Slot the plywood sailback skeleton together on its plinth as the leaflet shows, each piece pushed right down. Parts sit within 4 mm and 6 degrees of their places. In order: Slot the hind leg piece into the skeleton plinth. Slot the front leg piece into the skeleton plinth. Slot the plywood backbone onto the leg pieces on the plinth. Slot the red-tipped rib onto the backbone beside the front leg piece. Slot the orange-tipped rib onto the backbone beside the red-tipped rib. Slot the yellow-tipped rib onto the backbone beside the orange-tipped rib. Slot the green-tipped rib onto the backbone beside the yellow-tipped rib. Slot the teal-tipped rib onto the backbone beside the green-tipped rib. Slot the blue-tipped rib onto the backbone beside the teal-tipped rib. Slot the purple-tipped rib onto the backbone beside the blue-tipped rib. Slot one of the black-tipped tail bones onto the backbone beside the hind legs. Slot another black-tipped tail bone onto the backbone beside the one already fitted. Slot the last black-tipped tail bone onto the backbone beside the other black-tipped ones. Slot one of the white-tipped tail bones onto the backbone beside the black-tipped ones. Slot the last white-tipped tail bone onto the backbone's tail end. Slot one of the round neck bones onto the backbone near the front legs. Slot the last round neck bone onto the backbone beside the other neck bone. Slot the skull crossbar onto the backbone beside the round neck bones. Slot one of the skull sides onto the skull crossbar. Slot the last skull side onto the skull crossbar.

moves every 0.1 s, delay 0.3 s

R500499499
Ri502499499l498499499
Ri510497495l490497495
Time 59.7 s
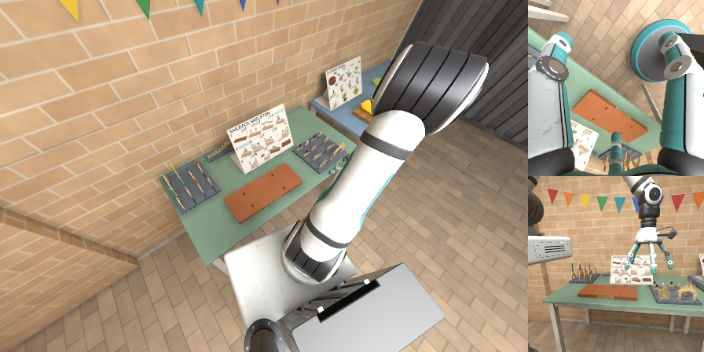C556 R598675368500600500409500459158t500410647i585472647m553573647r447573647l415472647e555539311

Ri519494489l481494489
Ri518494489l482494489
Ri516495489l484495489
Ri512496491l488496491
hold
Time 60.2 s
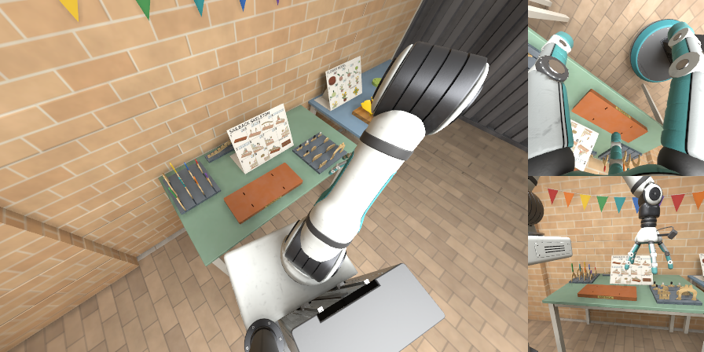C556 R598675368500600500409500459158t500410647i598468640m553573647r447573647l402468640e555539311

hold
hold
B503499500
B511496500
R499500501 B522492500
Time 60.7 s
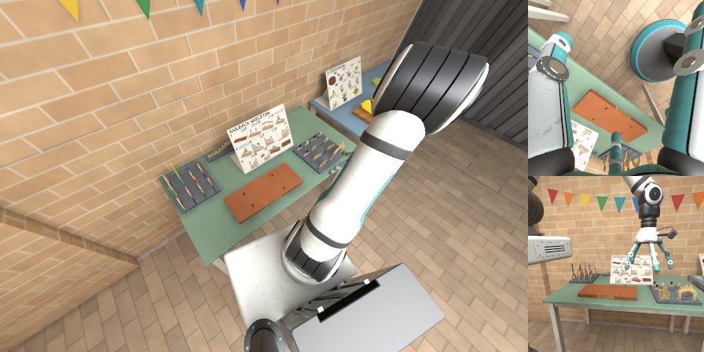C556 R598675368500600500409500459158t500410647i612463630m553573647r447573647l388463630e555539311

B533488499
B541485499
B546484499
B549483499
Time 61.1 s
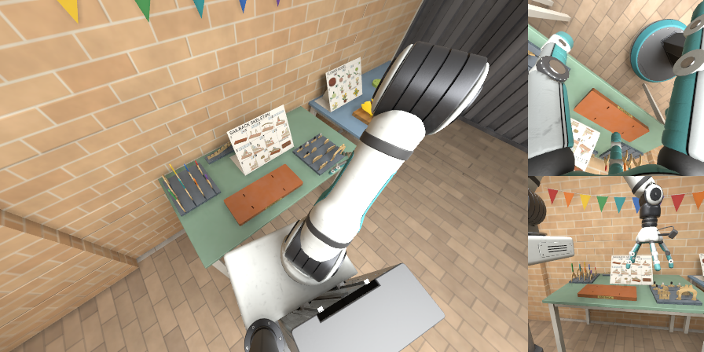C556 R598674369500600500409500459158t500410647i612464630m553573647r447573647l388464630e555539315

B548483499
B545484500
B539486500
B531489499
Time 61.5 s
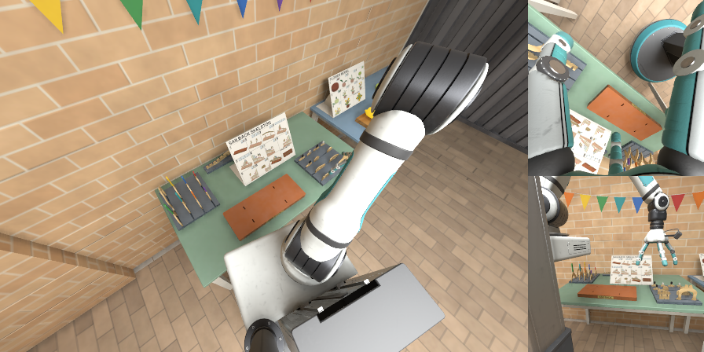C556 R598675368500600500409500459158t500410647i612464630m553573647r447573647l388464630e555539311

B521493499
B510497500
hold
hold
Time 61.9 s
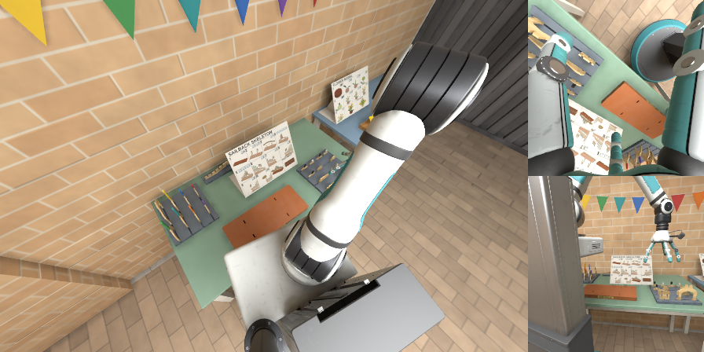C556 R598675367500600499409500459158t500410647i612464630m553573647r447573647l388464630e555539311

hold
hold
hold
hold
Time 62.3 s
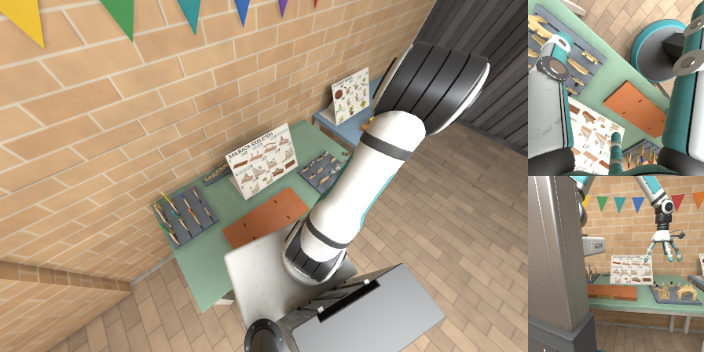C556 R598674368500600500409500459158t500410647i612464630m553573647r447573647l388464630e555539312

hold
hold
R500503499e500503500
R500509499e500510500
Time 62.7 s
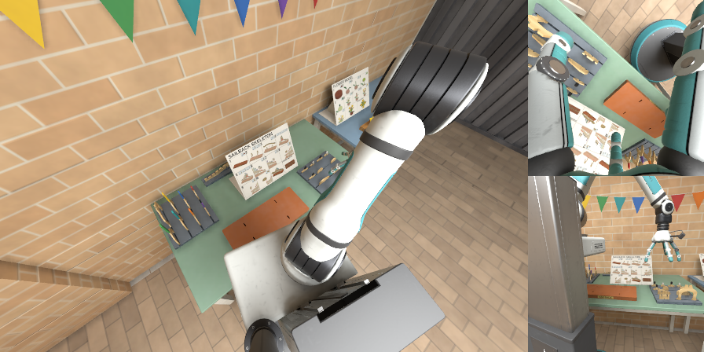C556 R598675368500600500409500459158t500410647i612464630m553573647r447573647l388464630e555539311

R499517499e500517500
R499523500e501521502
R499524500e502522503
R500521500e501521501
R500520499e500521500
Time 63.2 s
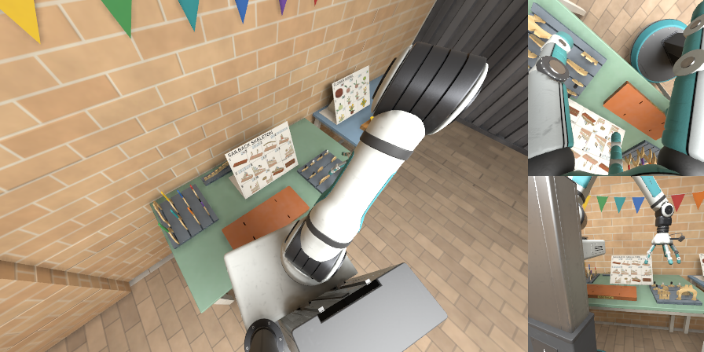C556 R598675368500600500409500459158t500410647i612464630m553573647r447573647l388464630e555541312

R500520499e500521500
R500519499e500520499
R500519499e500520500
R499518499e499520499
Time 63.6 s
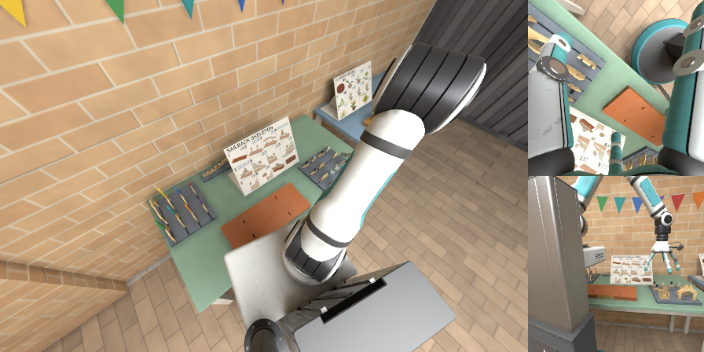C556 R598676368500600500409500459158t500410647i612464630m553573647r447573647l388464630e556541312

R499514499e497519497
Re498511497
R500500500
hold
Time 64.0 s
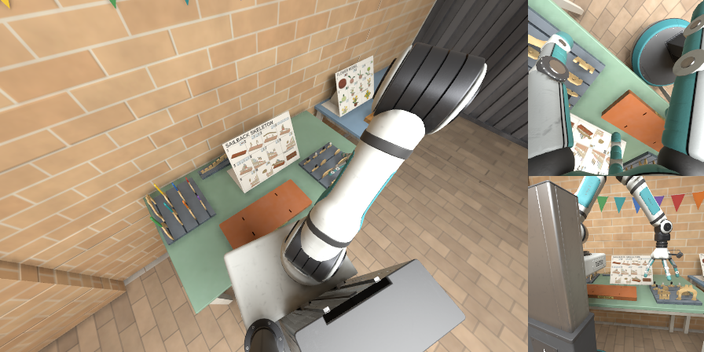C556 R598676368500600500409500459158t500410647i612464630m553573647r447573647l388464630e555541312

hold
hold
R496495499500501500500t500501500m499499500r501499500
R490491498500503500500t500505500m497496500r503496500
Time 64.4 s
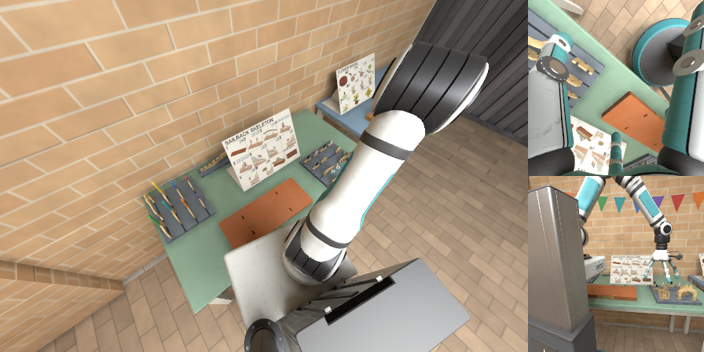C556 R598675368500600500409500459158t500410647i612464630m553573647r447573647l388464630e555539311

R476493497500508500500t500508500m495494500r505494500
R462497496500514500500t500510500m494492500r506492500
R447498496500519500500t500510500m494492500r506492500
R438499495500522500500t500508500m494492500r506492500
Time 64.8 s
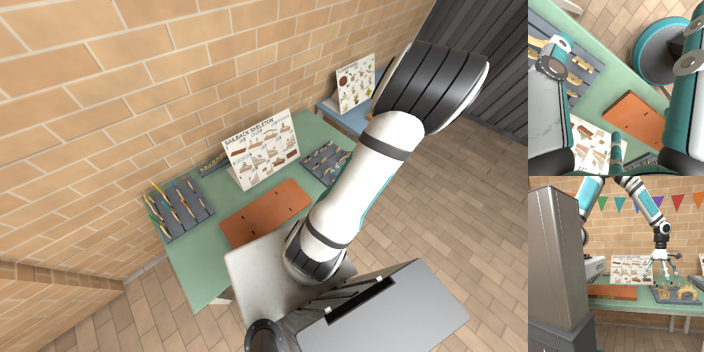C556 R595672368500600500408500462156t500414647i612463630m551570647r449570647l388464630e552538309

R434500494500523500500t500506500m494492500r506492500
R433500494500524501500t500505500m494491500r506491500
R433499494500524501500t500506500m494491500r506491500
R434499494500524501500t500507500m494491500r506491500
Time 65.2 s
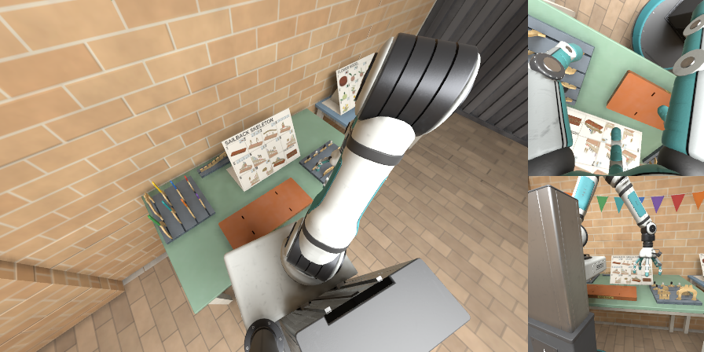C556 R571672366501600500400501490131t500426647i612463630m543560647r457560647l388463630e541534304

R434500495500524501500t500508500m494491500r506491500
R433500495500524502500t500508500m493491500r507491500
R433499495500524502500t500508500m493491500r507491500
R433500495500524501500t500508500m493491500r507491500
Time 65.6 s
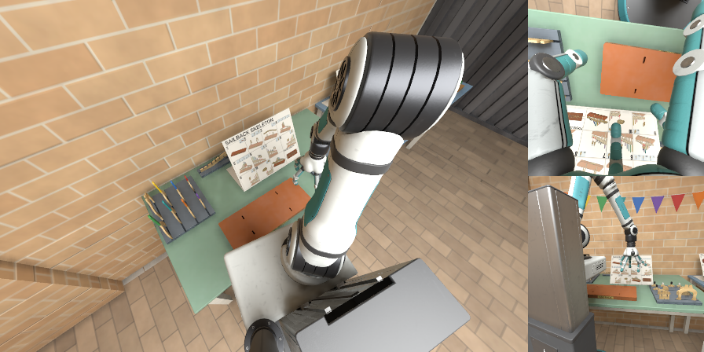C556 R546672364501600500403501522112t500432647i612463630m536550647r464550647l388463630e534532300

R433500495500523501500t500508500m493490500r507490500
R433500495500523502500t500509500m493490500r507490500
R434499495500524502500t500510500m493490500r507490500
R434499495500524501500t500510500m493491500r507491500
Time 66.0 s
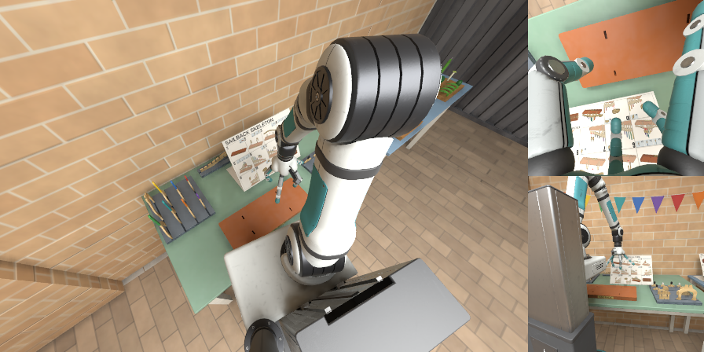C556 R513672362502600500419501559084t500444647i612463630m528538647r472538647l388463630e526532299

R433500495500524501500t500511499m493491499r507491499
R433500495500524502500t500511499m496495499r504495499
R433499496500524502500t500511500m497495500r503495500
R434499495500524501500t500511500m498497500r502497500
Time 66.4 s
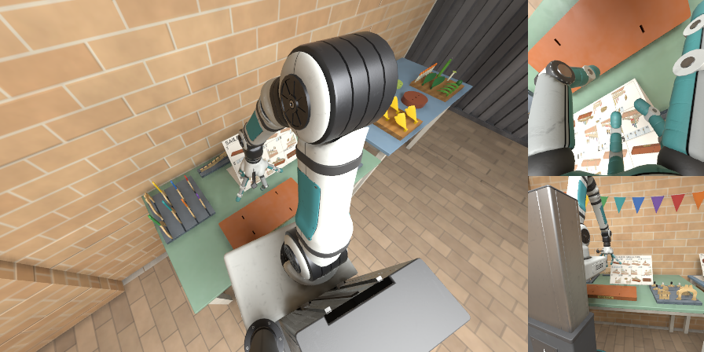C556 R485672360502600500445501584057t500456647i612463630m519527647r481527647l388463630e516534302

R434500495500524501500t500508500m500499500r500499500
R434500495500524502500t500507497i500501500m495493497r505493497l500501500
R434499496500524502500t500501500i501500499m499499500r501499500l499500499
R434499496500524501500t500502501
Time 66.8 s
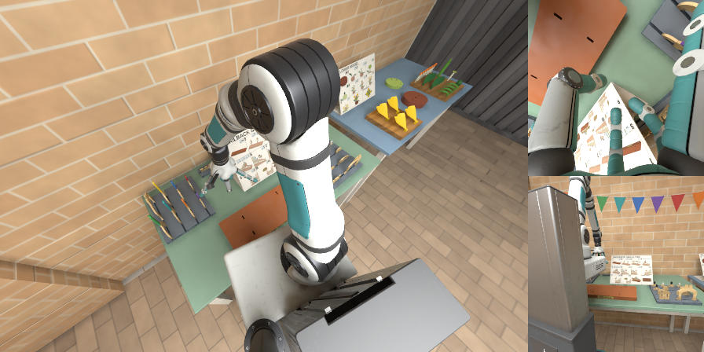C556 R456672358501600500479500598039t500470647i612463630m515521647r485521647l388463630e503538306

R433499495500524501500t500506498i501499499m497496498r503496498l499499499
R433499495500523501500t500500501i502499498m501501500r499501500l498499498
R434499495500523501500t500499501i503499497l497499497
R435500495500524501500i502499498l498499498
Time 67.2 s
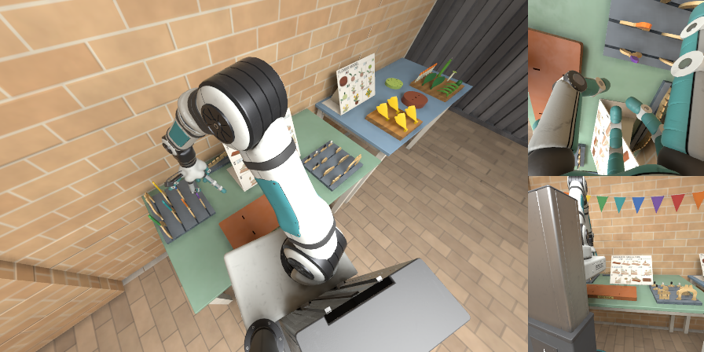C556 R427672356501600500515500599033t500474646i611464631m514519646r486519646l389464631e488546309

R435499495500524501500
R435499495500524501500
R440501495500522501500i501500499l499500499
R446504496500520502500
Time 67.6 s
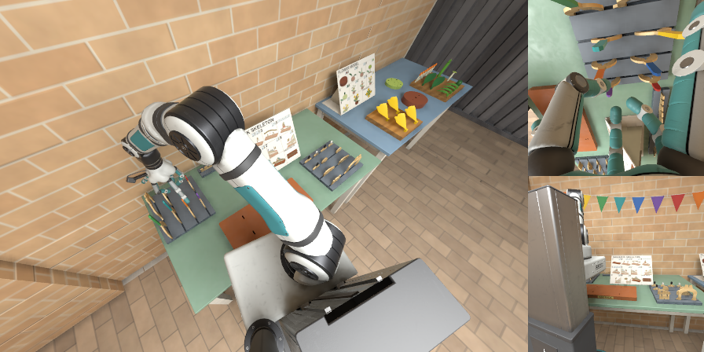C556 R398672353501600500549499587033t500475647i612464630m514520646r486520646l388464630e472560311

R458512497500515502500
R472523498500511501500
R485531498501506501500
R495534499501502501500
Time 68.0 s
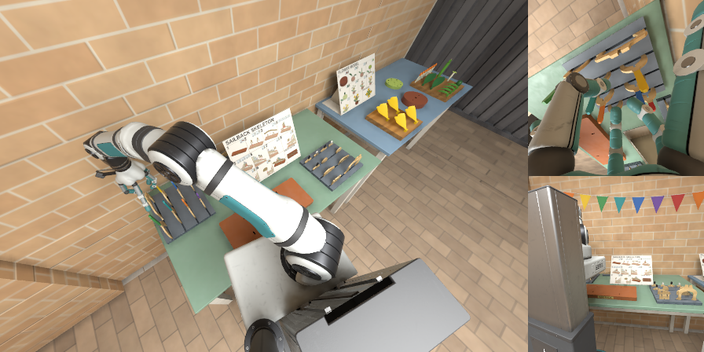C556 R372673352501600500574500567034t500475647i612464630m514520646r486520646l388464630e459580312

R500525500
R502514500
R502505500
hold
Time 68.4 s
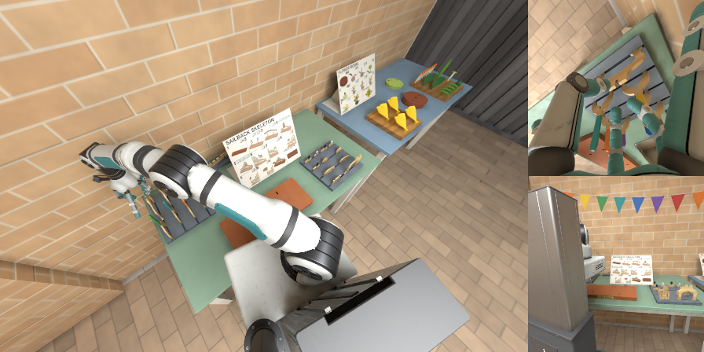C556 R366687351501600500579499561034t500475647i611464631m514520646r486520646l389464631e455591313

hold
hold
hold
hold
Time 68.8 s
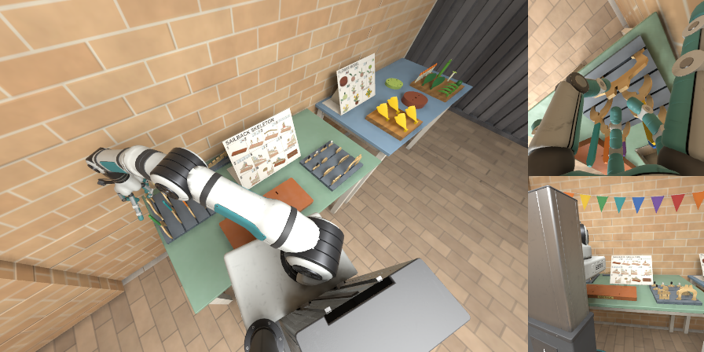C556 R366690351500600500579500561034t500475647i611464631m514520646r486520646l389464631e454592313

R503497499
hold
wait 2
R502501500t500503500m499499501r501499501
R502504500t500506500m498497501r502497501
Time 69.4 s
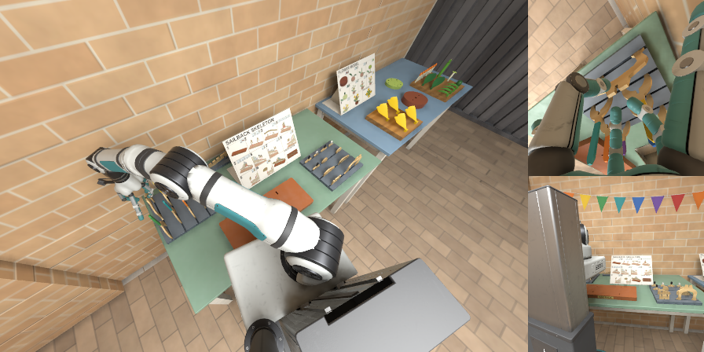C556 R366689351500600500579500561034t500475647i611464631m514520646r486520646l389464631e455591313

R502510500m497496500r503496500
R502516500t500506500m497495500r503495500
R502520500t500506500m497495500r503495500
R502520500t500506500m497496500r503496500
R501513500t500506500m496495500r504495500
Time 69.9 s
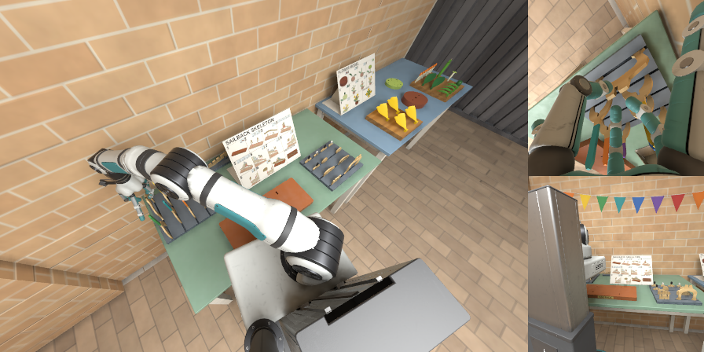C556 R367693351500600500579500561025t500480647i611464631m512517647r488517647l389464631e454593313

R501506499t500506500m496495500r504495500
Rt500506499m496495499r504495499
R502499499t500506499m496495499r504495499
Rt500502499m499498499r501498499
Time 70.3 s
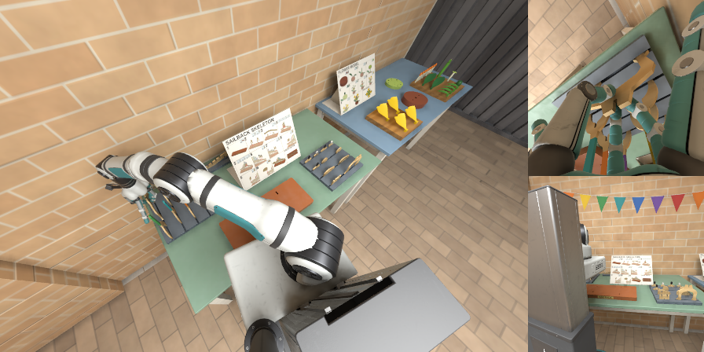C556 R367700351500600500579500561012t500487647i611464631m509512647r491512647l389464631e453597313

Rt500510493i500500499m494492494r506492494l500500499
Rt500520486i497501502m489485487r511485487l503501502
R501498500t500526480i495502505m485480483r515481483l505502505
R501496500t500525481i495502504m486481484l505502504
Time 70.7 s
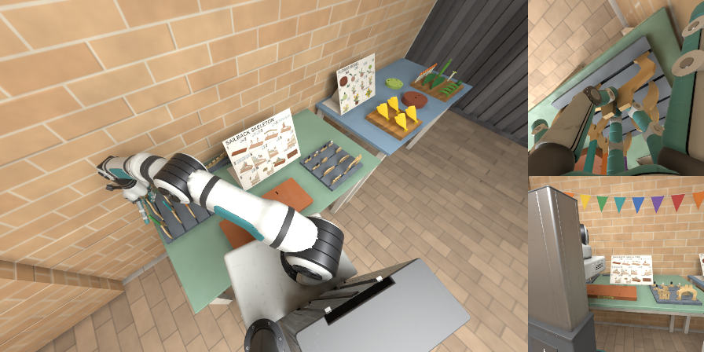C556 R367700351500600500579500561006t500490647i611464631m507509648r493509648l389464631e453597313

R502493499t500524482i496501503r513482485l504501503
R502490499i496501503l504501503
R501487499i495502504l505502504
R502488499
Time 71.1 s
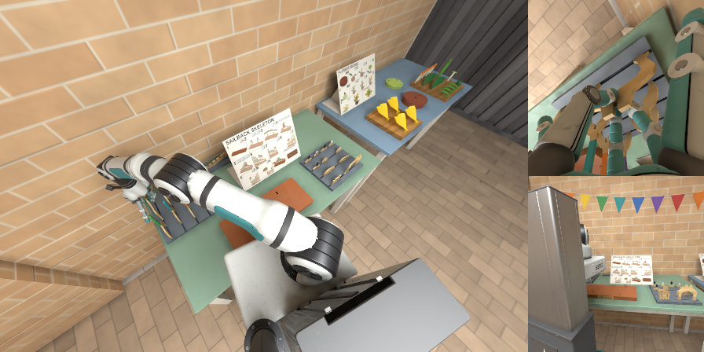C556 R367700352500600500579500561002t500492646i605466636m506508646r494508646l395466636e453597314

R502490500i498500501l502500501
hold
R501497500
hold
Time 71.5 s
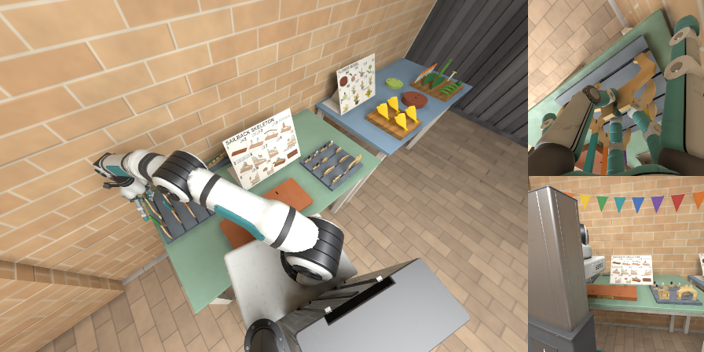C556 R367696351500600500579500561003t500492646i599468640m506508646r494508646l401468640e454594313

hold
R502495499
R502488499
R501475499
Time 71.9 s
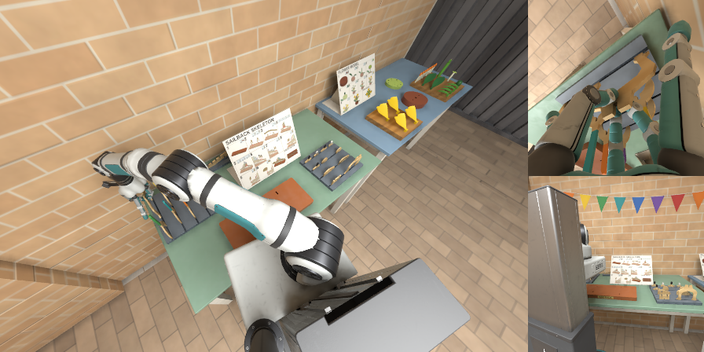C556 R367695352500600500579500561003t500492646i596468643m506508646r494508646l404468643e454594313

R501463499
R501453500
R503450500
R505449500
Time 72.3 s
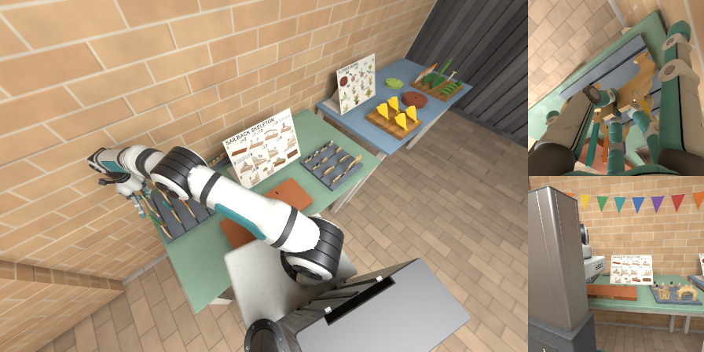C556 R367685351500600500579500561003t500492646i595468643m506508646r494508646l405468643e455589312

R510449500
R524449501499501501500
R539452503498501502500
R552464504498500502500
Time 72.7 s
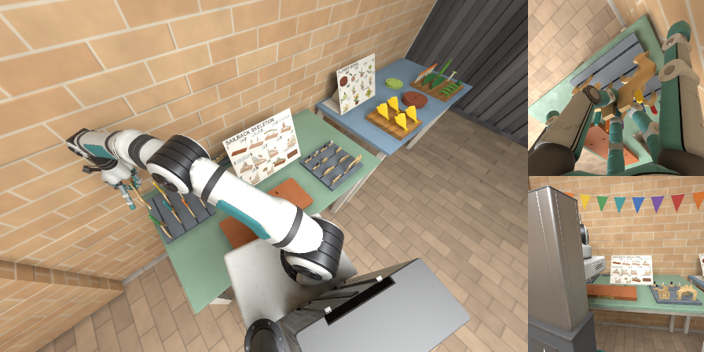C556 R368664352500600500579500561003t500492646i595468643m506508646r494508646l405468643e460578311

R559477505498500502500
R563488505498500502500
R566494506498501502500
R568498505497501502500
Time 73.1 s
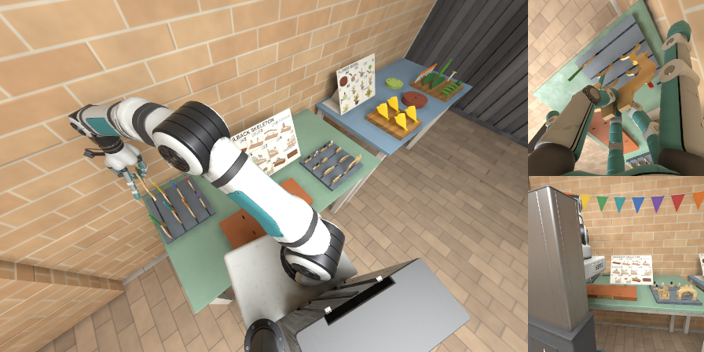C556 R388649353496600498579505561002t500492646i595468643m506508646r494508646l405468643e477555309

R569499505497500502500
R568499506498500502500
R568499506498501502500
R568499505498501502500
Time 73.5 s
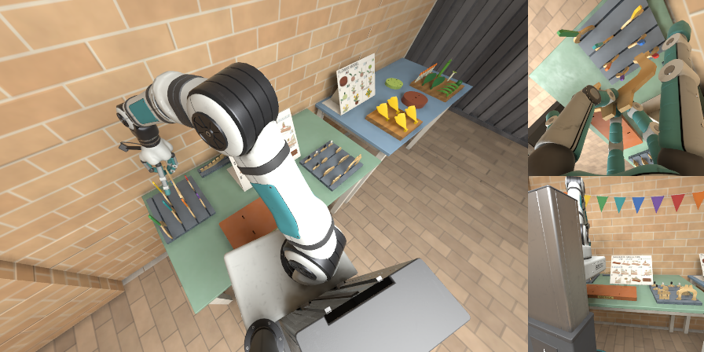C556 R417648356492599494579510560002t500492646i595468643m506508646r494508646l405468643e496541305

R568499505498500502500
R568499506498500502500
R568500506498500502500
R568508506498500502500
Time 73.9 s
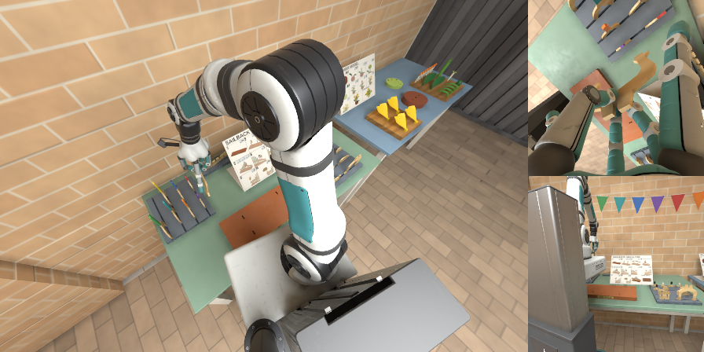C556 R446648358487599491579515559002t500492646i595468643m506508646r494508646l405468643e513534299

R568518506498500502500
R568531506497501502500
R568542507498501502500
R568548507498500501500
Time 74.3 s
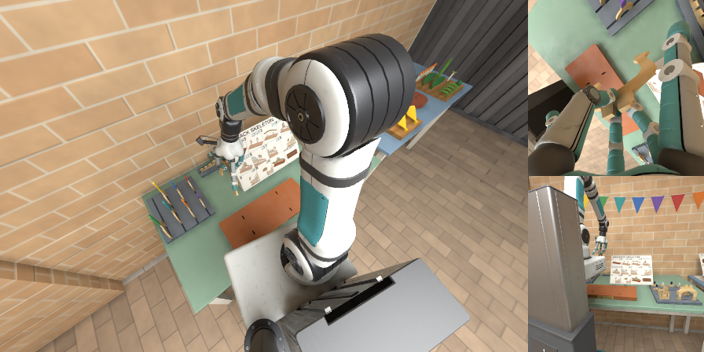C556 R474652361483598488579521558002t500492646i595468643m506508646r494508646l405468643e523531294

R568550506498500501500
R568551506498500502500
R567550506498500502500
R560546506499500501500
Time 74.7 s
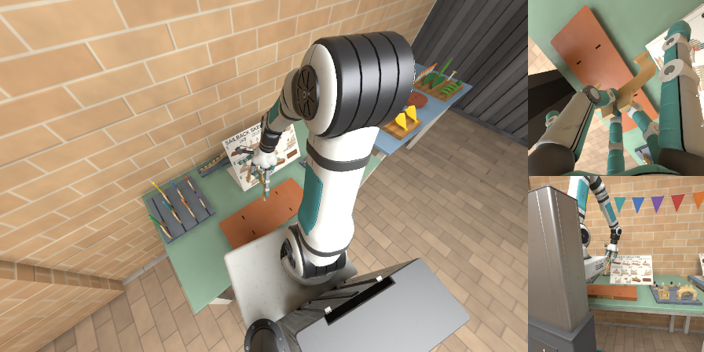C556 R503671363479597485578526557002t500492646i595468643m506508646r494508646l405468643e527534307

R550540504499501501500
R533528503
R517515501
R507506501
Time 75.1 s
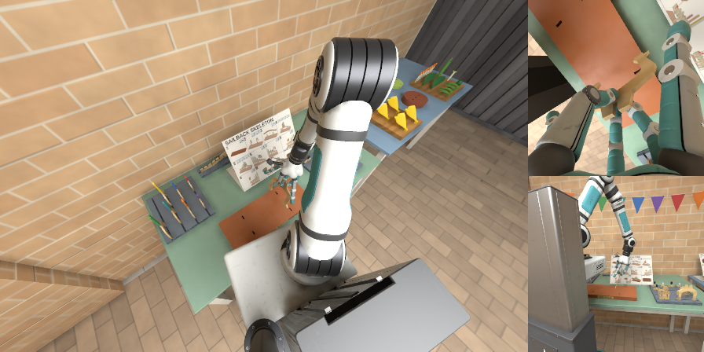C556 R528691365475595482577531555002t500492646i595468643m506508646r494508646l405468643e537543325

hold
hold
hold
hold
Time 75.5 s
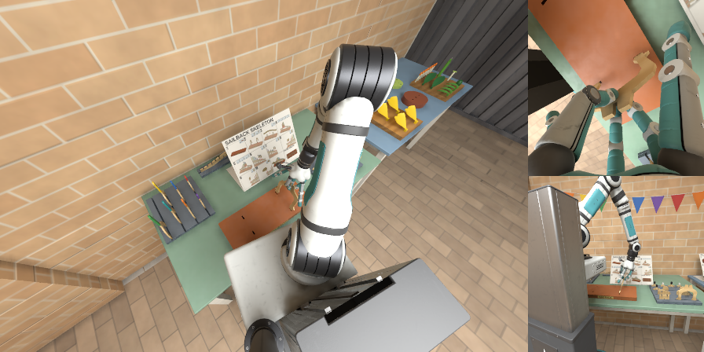C556 R533695366475595482578531555002t500492646i595468643m506508646r494508646l405468643e540546329

hold
R499500499
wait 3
R500501499500499500500
R500502498
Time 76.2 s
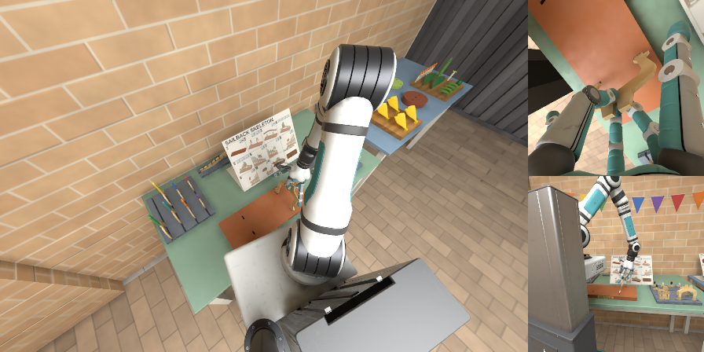C556 R532695366475595482578530555002t500492646i595468643m506508646r494508646l405468643e540546329

R500503498
R500503499
R501502499
R501501499
R501501500
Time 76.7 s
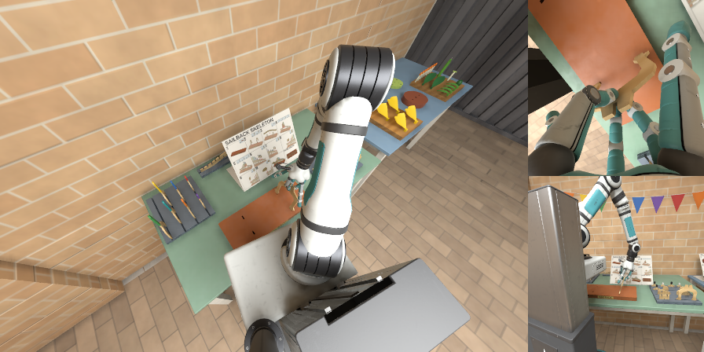C556 R532697365476595482577530556002t500492646i595468643m506508646r494508646l405468643e540547330

hold
R502499501
R502499501
R502500500
